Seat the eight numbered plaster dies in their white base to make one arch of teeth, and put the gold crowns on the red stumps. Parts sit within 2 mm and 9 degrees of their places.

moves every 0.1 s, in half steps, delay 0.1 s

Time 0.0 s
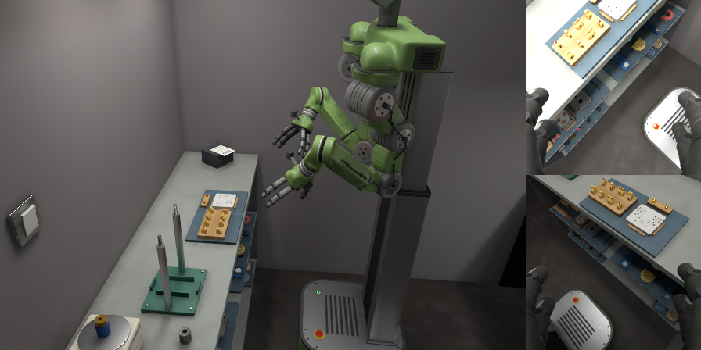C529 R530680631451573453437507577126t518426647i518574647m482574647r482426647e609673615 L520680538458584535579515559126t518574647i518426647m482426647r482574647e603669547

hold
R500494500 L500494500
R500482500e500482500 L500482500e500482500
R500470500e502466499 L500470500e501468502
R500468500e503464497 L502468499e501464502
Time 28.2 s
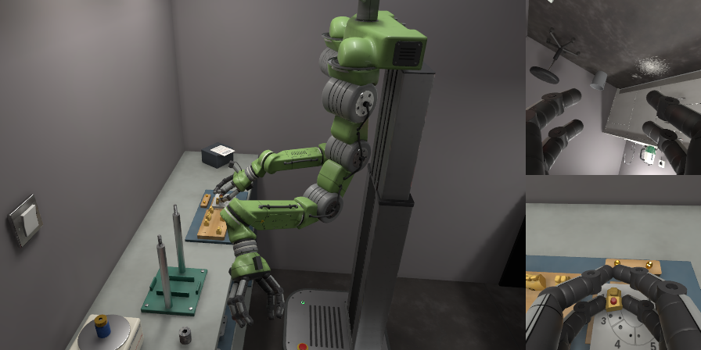C529 R459717600419559501501500600000t518494646i518506646m482515647r482485646e583671620 L501691419523564427583526550066t518541647i518459647m482459647r482541647e548668508

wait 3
R498500501499500498500
R493500501499500496500
R493502501
R497502500
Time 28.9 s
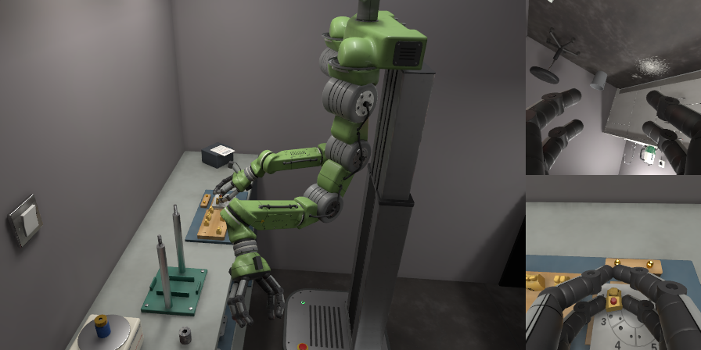C529 R458718600420560500501501600000t518494646i518506646m482515647r482485646e582671619 L501691419523564427583526550066t518541647i518459647m482459647r482541647e548668508

R501504502
R503504500t500502499
R503504500
R503504500
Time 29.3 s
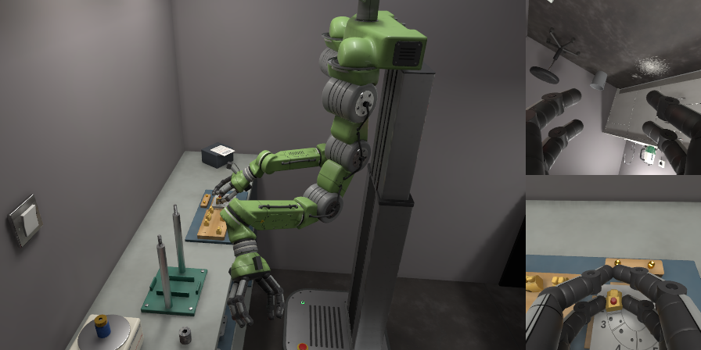C529 R457719600421561501501500600000t518494646i518506646m482515647r482485646e581671619 L501691419523564427583526550066t518541647i518459647m482459647r482541647e548668508

hold
hold
R501500502
hold
hold
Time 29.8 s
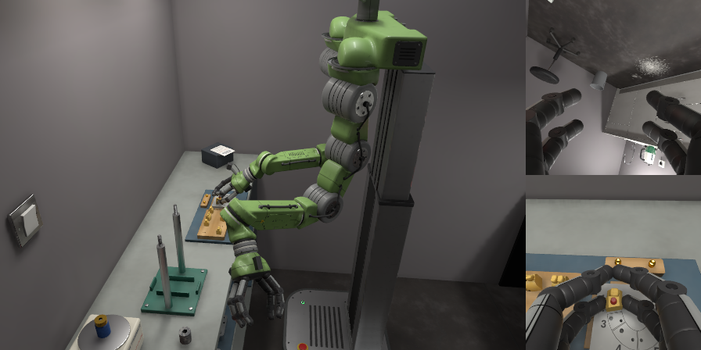C529 R457719600421561501501500600000t518493646i518506646m482515647r482485646e581671619 L501691419523564427583526550066t518541647i518459647m482459647r482541647e548668508

R503502500
R503506500
R501506502
R501504502
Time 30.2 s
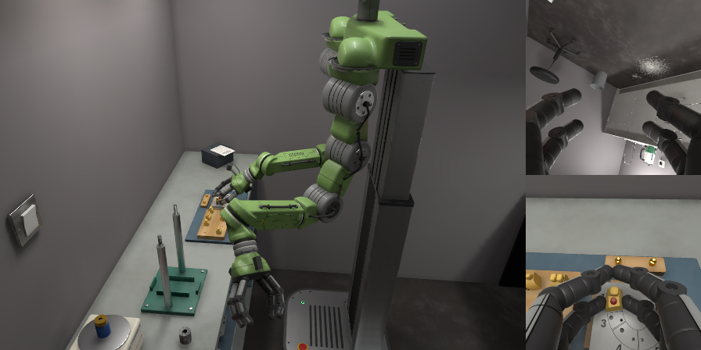C529 R457720600421561500501501600000t518493646i518506646m482515647r482485646e581671619 L501691419523564427583526550066t518541647i518459647m482459647r482541647e548668508

R501502502t500500499i500499499m500495498r500505499
Rt500493500i500506500m500499499r500500499
Rt500488501i500513501m500503500r500496500
Rt500488501i500513501m500504500r500496500
